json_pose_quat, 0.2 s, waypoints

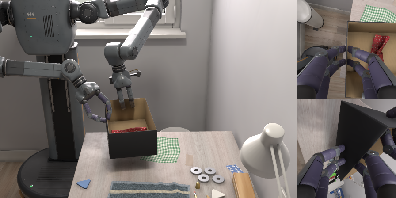R 529 343 898, 35 59 -73, -39 80 45, 1, tips 22 -12 176, 22 8 175, -22 8 175, -22 -13 175. L 410 432 902, -2 18 -98, 99 16 0, 0, tips 22 8 176, 22 -8 176, -22 -8 175, -22 8 175. Camera 1992 522 1687, -90 0 -43, 1 100 -1
{"right": {"position": [0.529, 0.343, 0.898], "rotation": [0.233, -0.142, 0.920, 0.283], "gripper": 0.001, "thumb": [0.022, -0.012, 0.176], "index": [0.022, 0.008, 0.175], "middle": [-0.022, 0.008, 0.175], "ring": [-0.022, -0.013, 0.175]}, "left": {"position": [0.410, 0.432, 0.902], "rotation": [0.067, -0.647, -0.757, -0.060], "gripper": 0.000, "thumb": [0.022, 0.008, 0.176], "index": [0.022, -0.008, 0.176], "middle": [-0.022, -0.008, 0.175], "ring": [-0.022, 0.008, 0.175]}}

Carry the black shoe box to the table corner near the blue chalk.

{"right": {"position": [0.529, 0.274, 0.891], "rotation": [0.242, -0.104, 0.924, 0.277], "gripper": 0.000, "thumb": [0.022, -0.001, 0.171], "index": [0.022, -0.006, 0.168], "middle": [-0.022, -0.006, 0.168], "ring": [-0.022, -0.003, 0.171]}, "left": {"position": [0.423, 0.377, 0.895], "rotation": [0.060, -0.676, -0.731, -0.061], "thumb": [0.022, -0.007, 0.168], "index": [0.022, 0.017, 0.164], "middle": [-0.022, 0.013, 0.165], "ring": [-0.022, -0.012, 0.164]}}
